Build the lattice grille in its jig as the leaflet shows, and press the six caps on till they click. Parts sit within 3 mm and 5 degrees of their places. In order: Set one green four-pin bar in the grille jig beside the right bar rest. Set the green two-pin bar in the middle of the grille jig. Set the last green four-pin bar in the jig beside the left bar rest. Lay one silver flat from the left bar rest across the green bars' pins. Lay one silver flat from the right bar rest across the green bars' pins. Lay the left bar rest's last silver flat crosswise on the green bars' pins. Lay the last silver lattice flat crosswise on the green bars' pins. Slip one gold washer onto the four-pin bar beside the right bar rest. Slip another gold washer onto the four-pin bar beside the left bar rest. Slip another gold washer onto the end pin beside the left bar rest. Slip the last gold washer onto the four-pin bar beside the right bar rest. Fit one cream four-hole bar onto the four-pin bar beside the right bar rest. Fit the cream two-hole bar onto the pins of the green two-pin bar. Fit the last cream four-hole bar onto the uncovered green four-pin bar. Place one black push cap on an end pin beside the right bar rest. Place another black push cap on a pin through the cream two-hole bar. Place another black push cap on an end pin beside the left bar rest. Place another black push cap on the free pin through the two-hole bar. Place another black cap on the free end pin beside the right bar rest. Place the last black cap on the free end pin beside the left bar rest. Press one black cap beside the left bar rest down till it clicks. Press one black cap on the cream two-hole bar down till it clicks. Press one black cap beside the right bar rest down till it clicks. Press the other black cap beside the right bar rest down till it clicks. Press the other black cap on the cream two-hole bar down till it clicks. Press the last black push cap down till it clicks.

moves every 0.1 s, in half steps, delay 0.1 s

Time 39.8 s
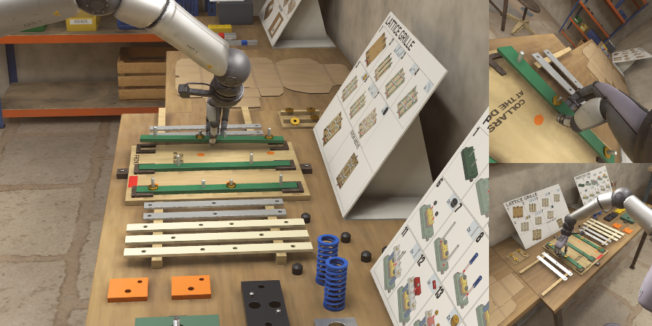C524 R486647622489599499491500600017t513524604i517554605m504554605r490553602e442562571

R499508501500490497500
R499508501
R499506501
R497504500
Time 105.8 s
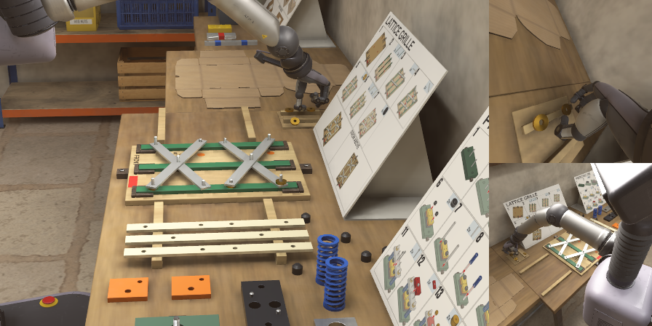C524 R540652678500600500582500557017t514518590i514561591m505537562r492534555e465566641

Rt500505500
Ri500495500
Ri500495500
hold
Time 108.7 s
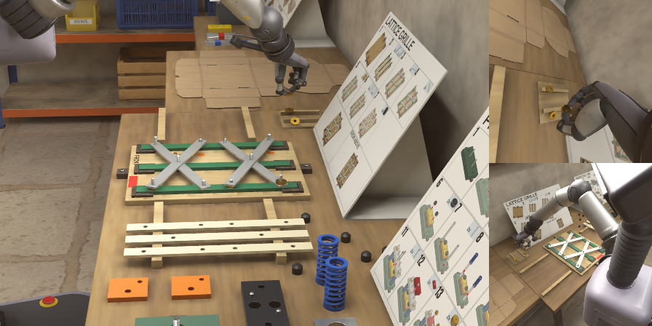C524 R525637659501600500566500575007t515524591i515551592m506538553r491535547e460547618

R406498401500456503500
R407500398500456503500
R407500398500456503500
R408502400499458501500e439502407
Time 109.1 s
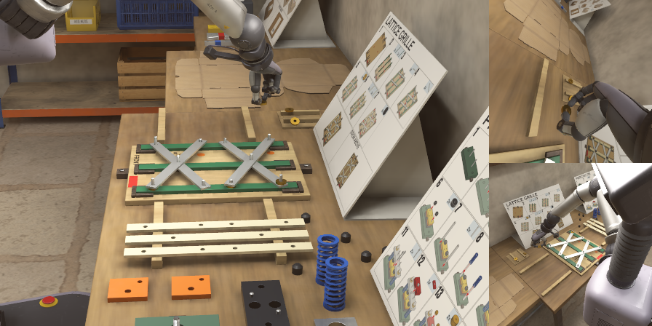C524 R510637643501600500545500589007t515524591i515551592m506538553r491535547e453545596

R409504401499458501500e438502419
R420518413499464501500e451512434
R439538434500472503500e472528447
R461550457499482501500e492532467
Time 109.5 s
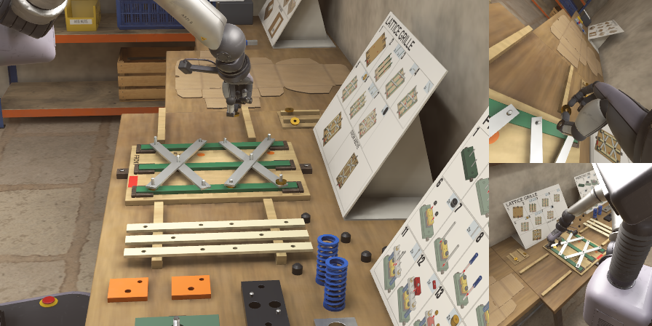C524 R496638628501600500524499597007t515524591i515551592m506538553r491535547e443546581

R480548478499490501500
R491532490
R496516498
hold
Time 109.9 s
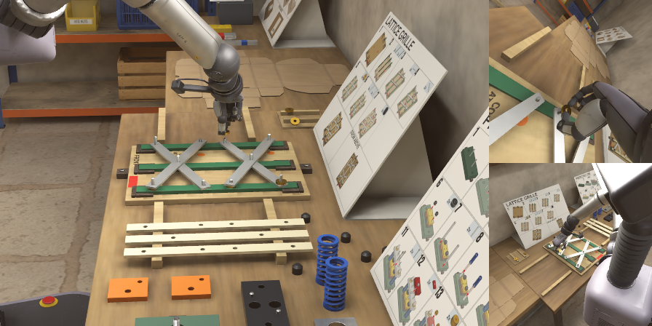C524 R492645623500600500518500598007t515524591i515551592m506538553r491535547e442551577

hold
hold
hold
hold
hold
R500500503
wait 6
R500508500
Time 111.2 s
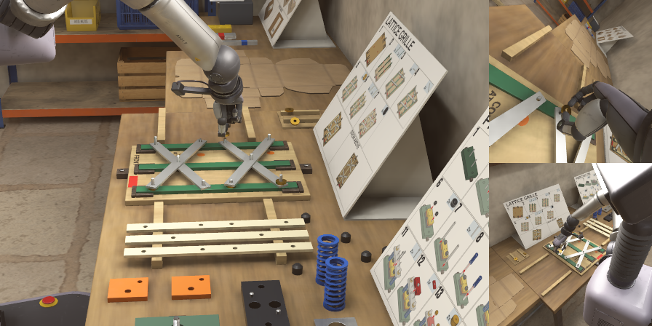C524 R492646623500600500518500598007t515524591i515551592m506538553r491535547e442551577

R500516500
R500522500
R500520503t500505498i501494497r500501500
R499514501t500502499i500498499r500501500
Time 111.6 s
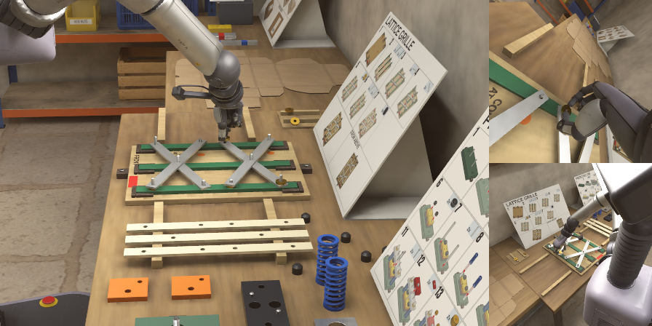C524 R492649623500600500518500598007t515524591i515551592m506538553r491535547e443553577

Rt500499500i500501500r500499500
R499502501t500497500i500502500r500499500
Rt500496501i500504500
Rt499493500i499509500m500499502r500500502
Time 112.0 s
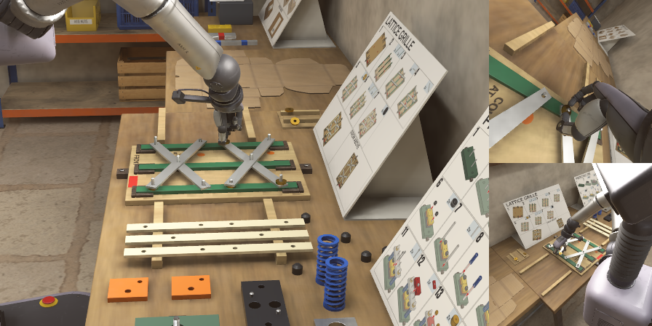C524 R492650623500600500518500598010t515523591i515552592m506538553r491535547e444554577

Rt499496500m500500505r500499504
Rm500500505r500499506
Rm500500505
Rm500499504r500500504
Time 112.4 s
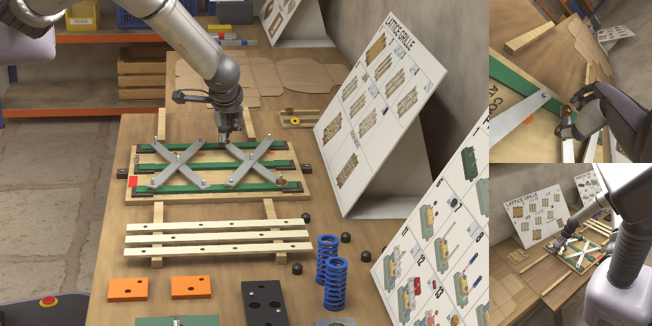C524 R492650623500600500518500598018t514518591i514560592m506537558r492534552e444554577

Rm500499503
Rm500500502r500500502
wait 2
R499486501
R500472503
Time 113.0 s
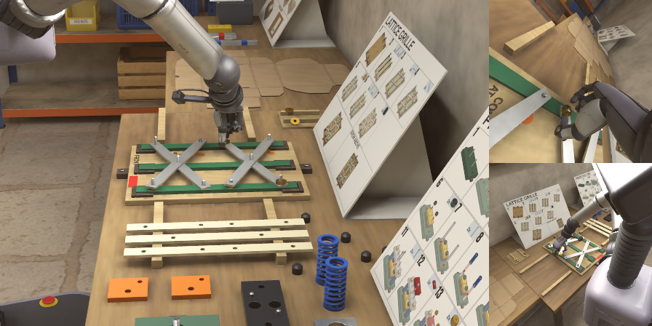C524 R492650623500600500518500598018t514518591i514561592m506537562r492534555e444554577

R505450512
R514436525
R534436553
R551448581
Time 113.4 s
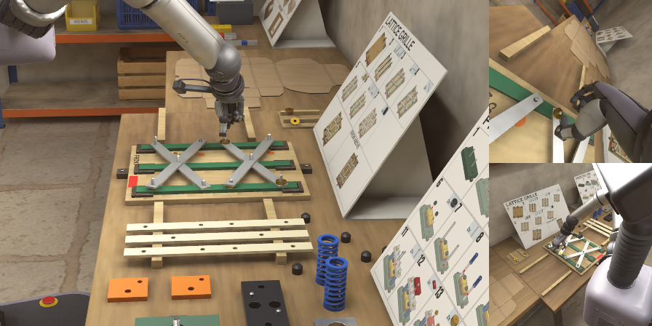C524 R493644625500600500518500598018t514518591i514561592m506537562r492534555e443550578

R565470603
R572486613
R576496618
R574498619
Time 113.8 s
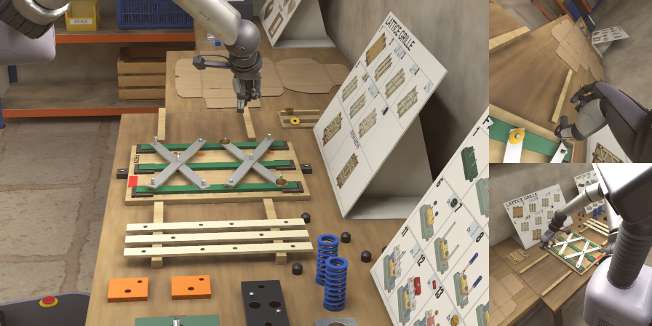C524 R503637639500600499518501598018t514518591i514561592m506537562r492534555e450548589

R575498620
R574500619
R574500619
R569504613
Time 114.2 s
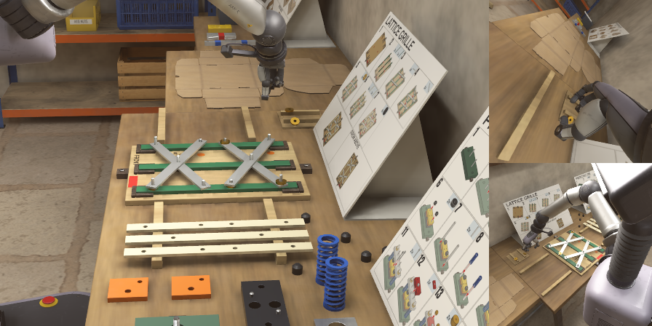C524 R516637658500600499518501598018t514518591i514561592m506537562r492534555e461552606

R557518594
R541536570
R526542541
R512536519
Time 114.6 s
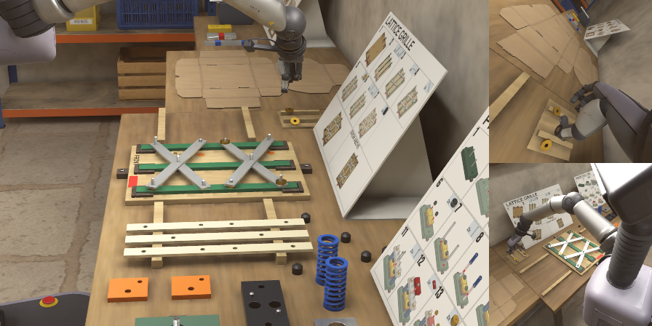C524 R526640675499600500518501598018t514518591i514561592m506537562r492534555e467562622

R503522506
hold
hold
hold
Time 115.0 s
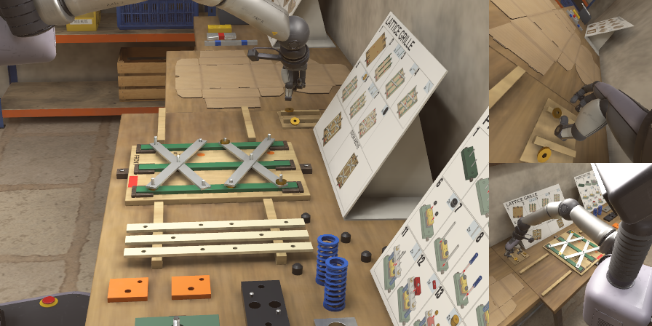C524 R528645677500600500518500598018t514518591i514561592m506537562r492534555e468567624

R499498501
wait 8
R497496500
hold
hold
hold
R499516501
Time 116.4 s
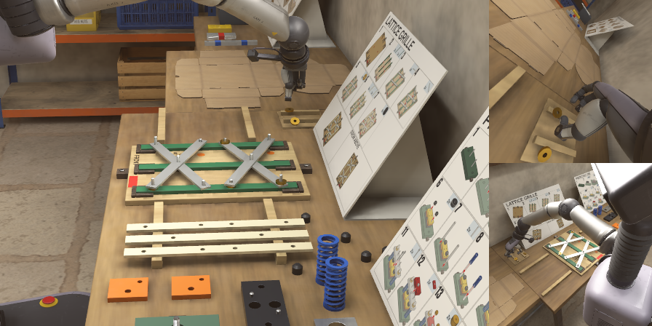C524 R528645677500600500518500598018t514518591i514561592m506537562r492534555e468566624

R500532503
R498542504
R498538504
R499526501
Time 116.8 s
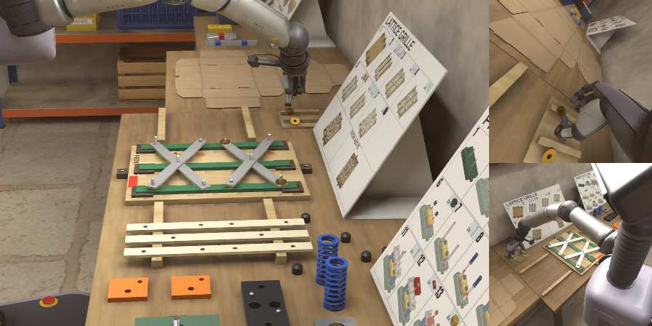C524 R528649677500600500518500598018t514518591i514561592m506537562r492534555e469570625

hold
hold
Rt501505500i501495500
hold
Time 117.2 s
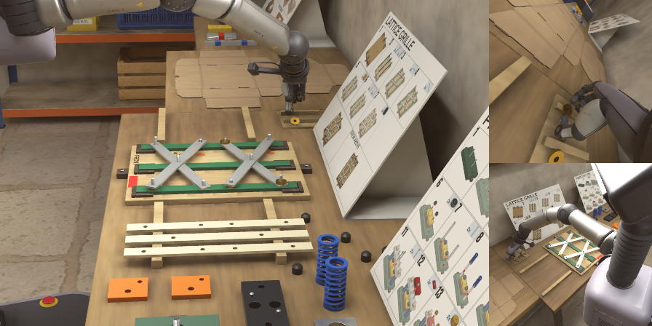C524 R528653677500600500518500598018t514518591i514561592m506537562r492534555e469572625

Ri501494500
Ri500495500
Rt500502500i500495500
Ri500495500
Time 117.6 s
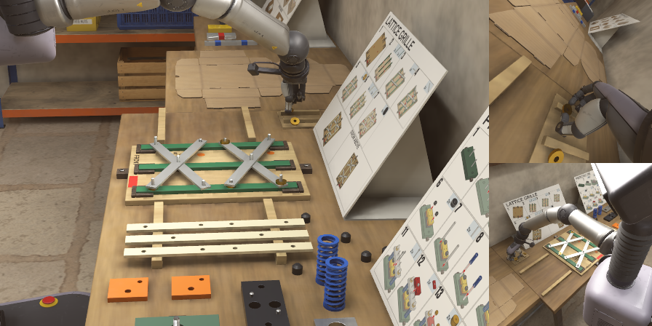C524 R528653677500600500518500598009t515523591i515553592m506537562r492534555e469572625

Rt500503500i501494500
Rt500500499i500499499
Rt500502498i500497498m500500499r500500499
Rt500504497m500500497r500500497
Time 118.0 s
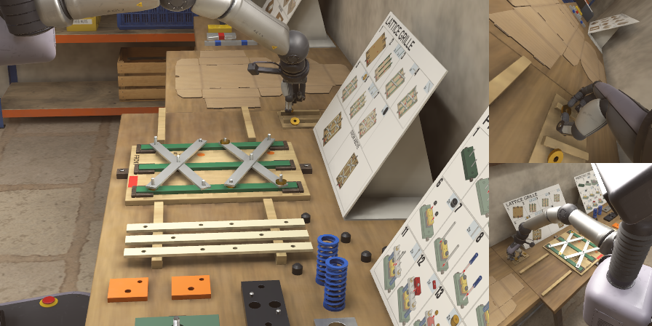C524 R528652677500600500518500598007t514523591i515550593m506537562r492534555e469572625

Rt501505498i501496498
Rt501505498i501494498m500500497
Ri501493497m500500497r500500498
Rt500506497r500500498
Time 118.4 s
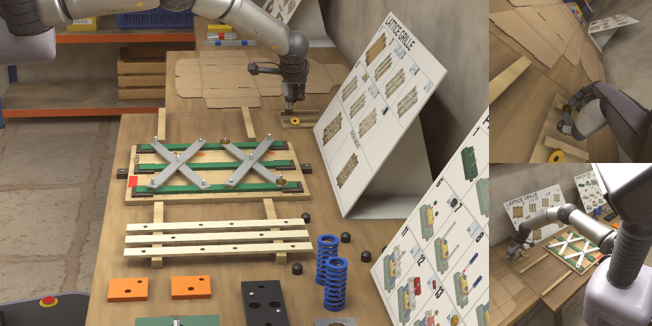C524 R528652677500600500518500598007t515524591i515551592m506537559r492534553e469572625

hold
Rm500500497r500500498
hold
R497492503
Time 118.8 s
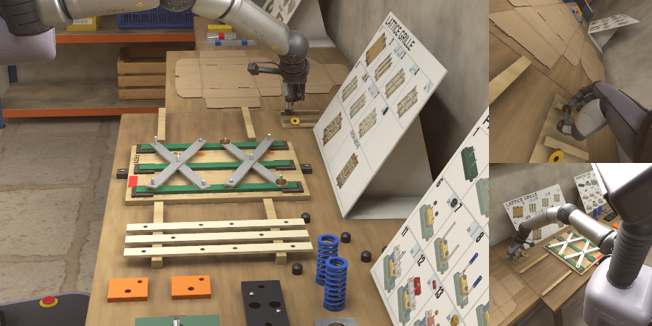C524 R528652677500600500518500598007t515524591i515551592m506537555r492534550e469572625

R497480503m500501498r500501498
R492458497500496500500
R481432488500490500500
R458424468500476500500e484430461
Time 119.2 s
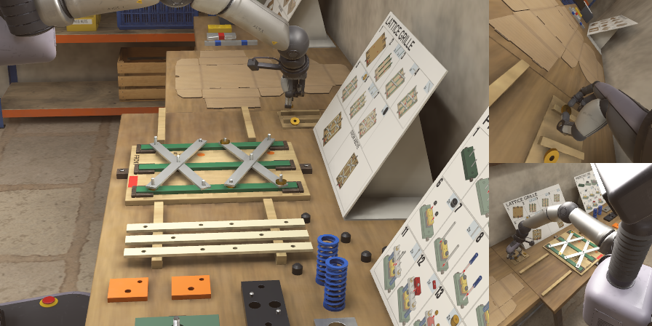C524 R528649677500600500517500599007t515524591i515551592m506538553r492535548e469570625

R431430447500458500500r500501499
R408450430500444500500
R394470418500434500500
R387484413500430503500
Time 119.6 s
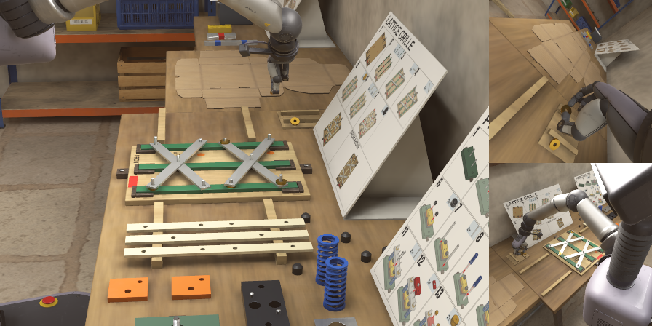C524 R517638668501600500494500600007t515524591i515551592m506538553r492536547e465559616

R384494413500428503500
R384498413499428501500
R384498413499426501500
R385498410499426501500
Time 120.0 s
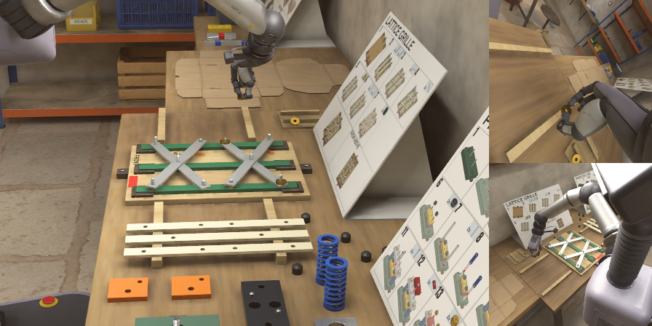C524 R498637653501600500455500590007t515524591i515551592m506538553r492536547e460553602

R385498410500428503500
R385500410500428503500
R386500411499428501500
R386500411499428501500e452478452
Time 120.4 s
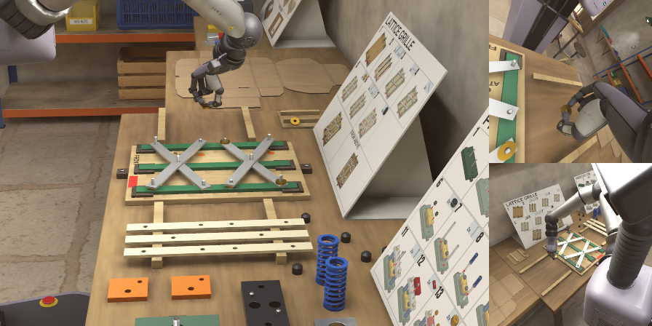C524 R480637639500600500423500564007t515524591i515551592m506538553r492536547e453550591

R387498413499428501500
R397508421499436501500
R416524436499446501500
R442536456499462501500
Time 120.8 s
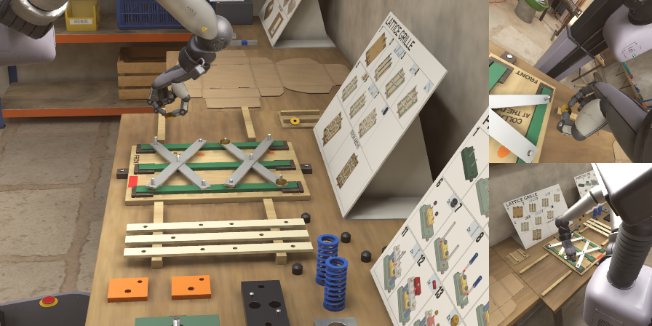C524 R462638625501600501405501531007t515524591i515551592m506538553r492536547e445547583

R467540476
R486530491
R495518497
hold
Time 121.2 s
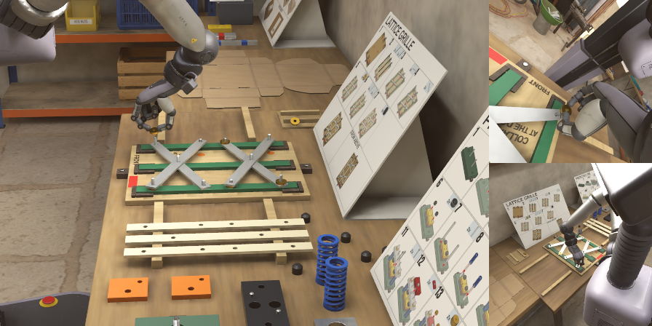C524 R456644620500600500402500518007t515524591i515551592m506538553r492536547e444548581

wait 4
R500500503
hold
hold
R501498501
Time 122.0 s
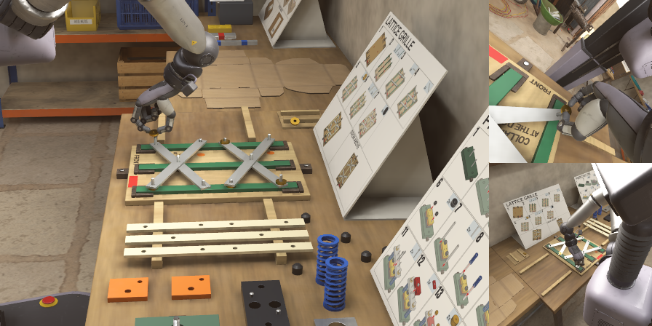C524 R456645620500600500402500518007t515524591i515551592m506538553r492536547e445549582

hold
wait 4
Ri502492496
hold
hold
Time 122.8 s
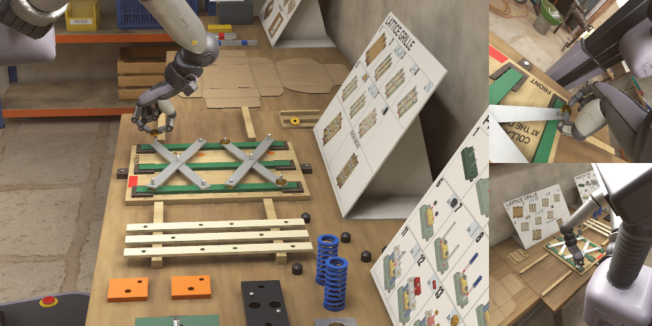C524 R457645620500600500402500518007t515524591i515551592m506538553r492536547e445549582

R499508501
R499516501
R500522500
R500522500
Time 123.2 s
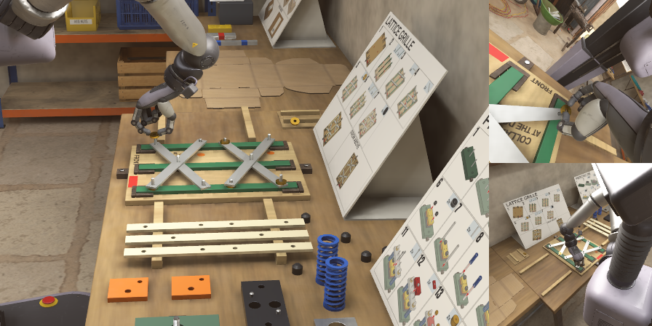C524 R456646620500600500402500518007t514524591i516551592m506538553r492536547e445549582

R499522501
R499522501t501504498i500494497
Rt501502499i500498499
Rt500499500i500501500
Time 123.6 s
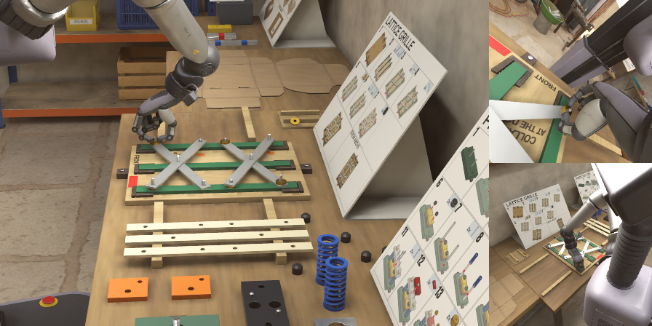C524 R457650620500600500402500518007t514524591i516551592m506538553r492536547e447551583

R499502501t500497500i501502500
Rt499496501i500504500
Rt499492501i499510500m500499503r500499502
Rt499496500m500500505r500498505
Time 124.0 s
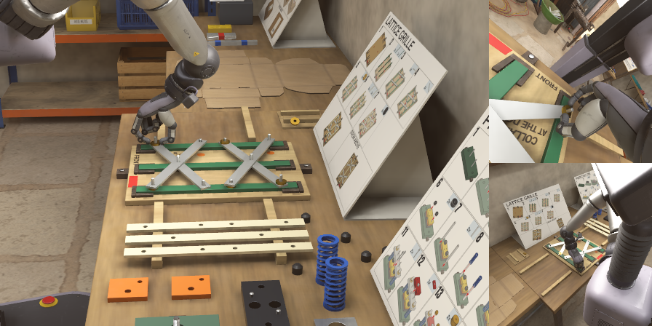C524 R457650620500600500402500518012t514521591i516554592m506538553r492536547e448552583

Rt500498499i498505499m500500505r500498506
Rm500500505
Rm500499504r500500504
Rm500499504
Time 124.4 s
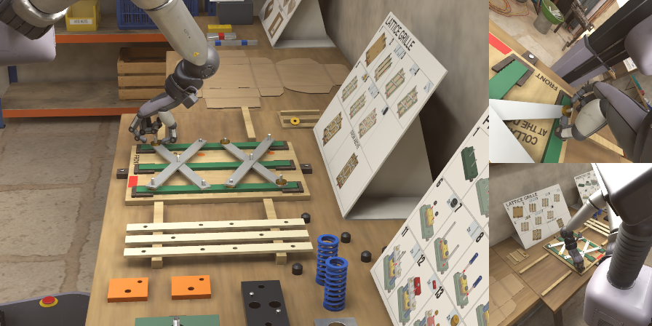C524 R457651620500600500402500518018t514518591i514560591m506537559r492534553e448552583

hold
hold
R499484501
R501470501
R507446505500508500500
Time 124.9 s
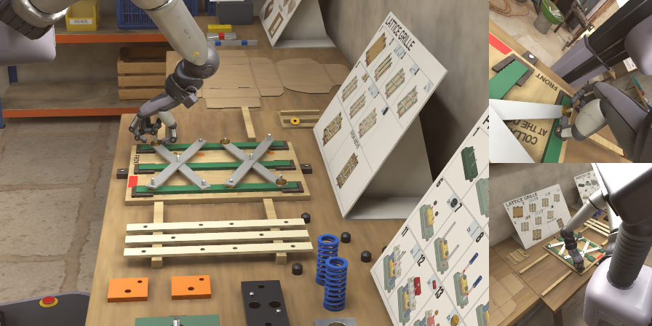C524 R457650620500600500402500518018t514518591i514560591m506536562r492534555e448552583

R516432512500520500500
R534438523500542500500
R552454531500560500500
R567474539500574500500
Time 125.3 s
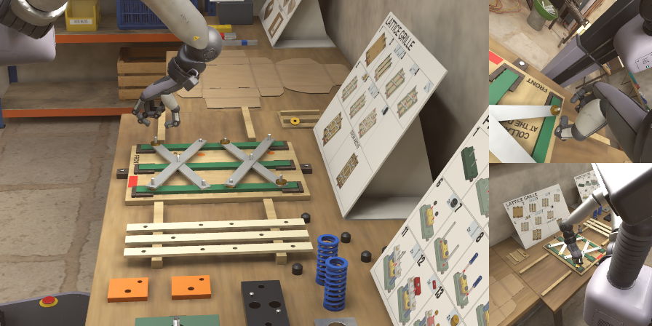C524 R459641622500600500404500528018t514518591i514560591m506536562r492534555e443547581

R573488542500582500500
R574496544500584500500
R575498545500586500500
R575498545500586500500
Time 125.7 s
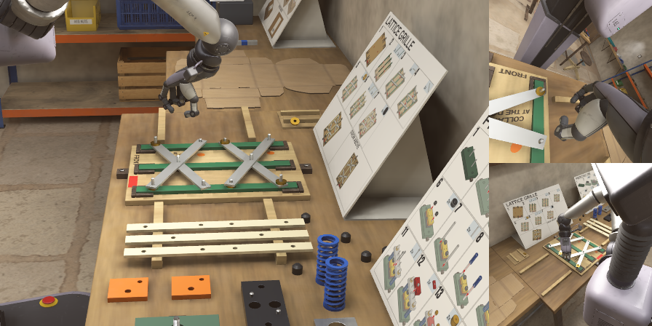C524 R471638628500600500425500567018t514518591i514560591m506536562r492534555e444548581

R575498545500586500500
R574500544501586499500
R574500544501586499500
R576500542500586497500
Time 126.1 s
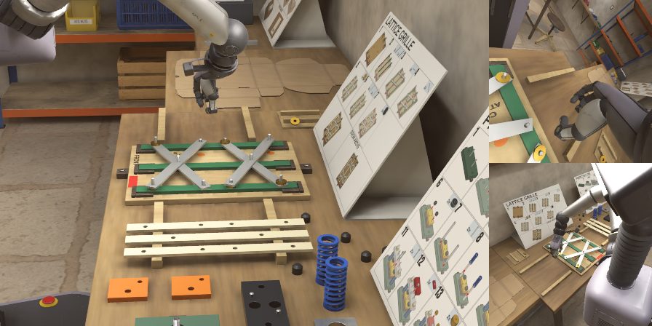C524 R483637635499600500466500594018t514518591i514560591m506536562r492534555e446548583

R577498544499584499500
R575498545499584499500
R575498545500586497500
R574500544500586497500
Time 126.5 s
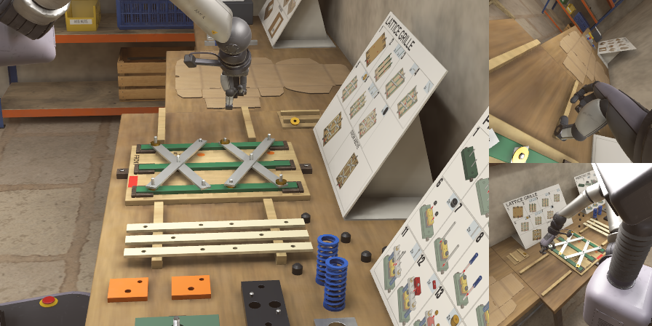C524 R496637642499600499514501599018t514518591i514560591m506536562r492534555e448546588

R574500544500586497500
R574500544500586497500
R575498545500586497500
R573498545499586499500
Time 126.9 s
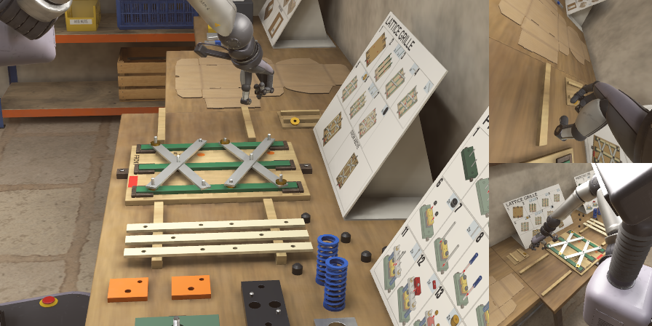C524 R509638649499600500559500580018t514518591i514560591m506536562r492534555e452542600

R574500544499586499500
R571500544499584499500
R570506542499580499500
R557520537500566497500
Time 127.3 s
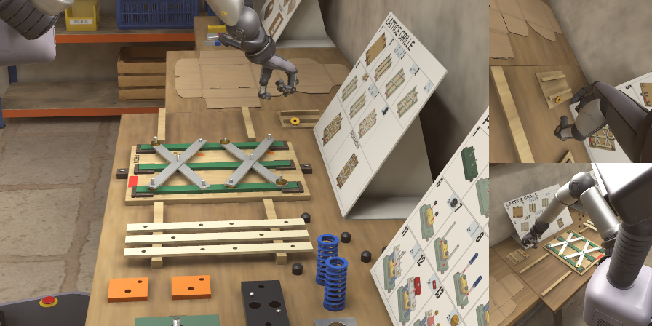C524 R522638656499600500590501543018t514518591i514560591m506536562r492534555e455539625

R542538532500548497500
R523544520500528497500
R511542509499514499500
R503526503
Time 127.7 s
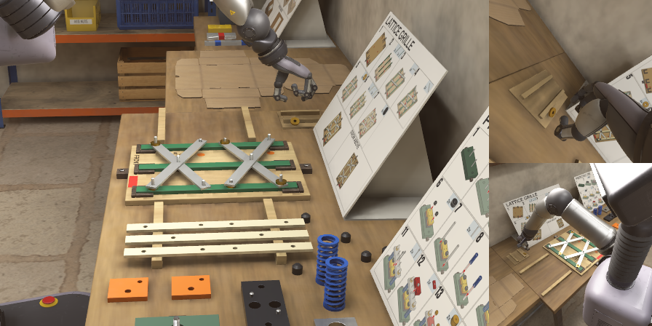C524 R530643661499600500599501512018t514518591i514560591m506536562r492534555e455546648

R499512501
hold
hold
hold
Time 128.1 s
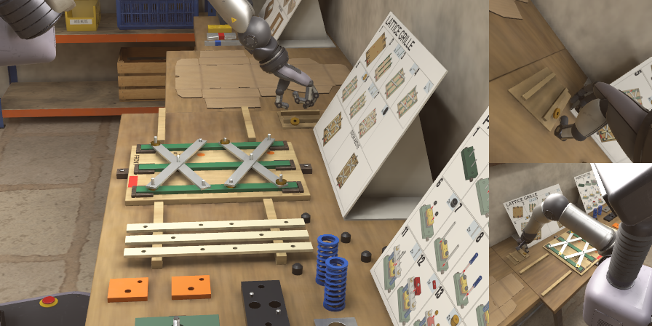C524 R530646661500600500600500510018t514518591i514560591m506536562r492534555e456549650

hold
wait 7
R497514500500502500500
R497530500
R497542500
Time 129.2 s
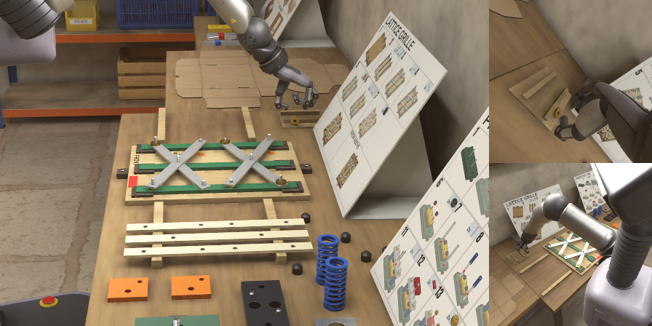C524 R530647661500600500600500509018t514518591i514560591m506536562r492534555e456550650

R499540501
R499526501500502497500
hold
hold
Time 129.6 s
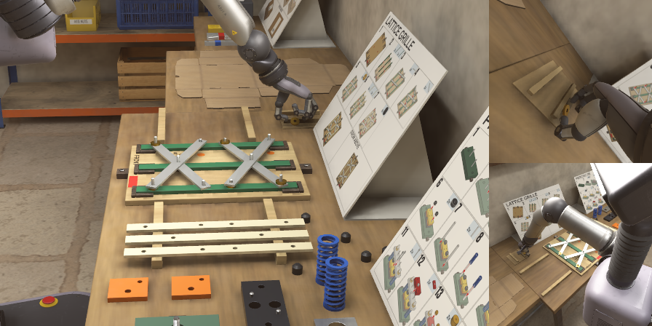C524 R530653661500600500600500508018t514518591i514560591m506536562r492534555e458554649

R497498500500500500500t501504500i501496500
Rt501505500i501495500
hold
Rt500503500i500495500
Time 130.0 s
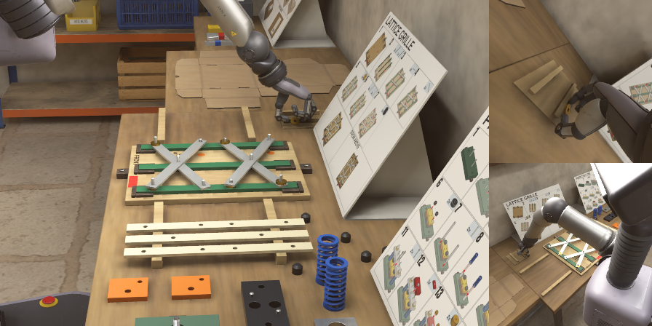C524 R530654661500600500600500508013t514521591i515557591m506536562r492534555e459554649

Ri500495501
Rt500502500
Rt500503500i501495500
Rt500503500i501494500
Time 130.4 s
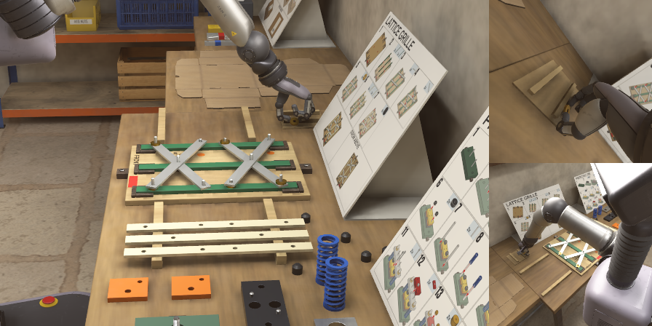C524 R530654661500600500600500508008t514524591i515552592m506536562r492534555e459554649

Rt500501499i500497498
R499500501t501504497i501495496m500500498r500500498
Rt501506496i501494495m500500497
R499500496r500500498
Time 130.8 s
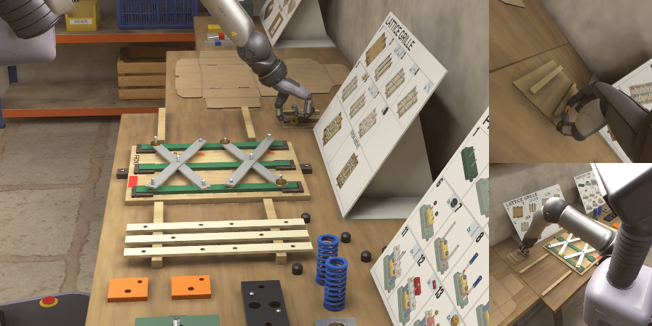C524 R530654661500600500600500508007t515524591i515551592m506537561r492534554e459554649

R499502493t500506497i501493497m500500497r500500498
R499506493m500500497r500500498
R499508496r500500498
Rm500500497r500500498
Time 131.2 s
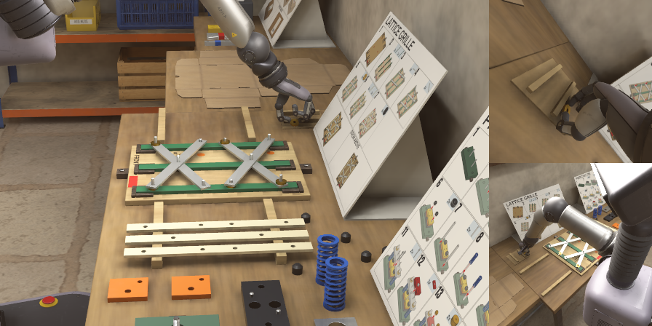C524 R530654660500600500600500508007t515524591i515551592m506537558r492534552e459554648

hold
Rm500500497r500500498
hold
Rm500501498r500501498
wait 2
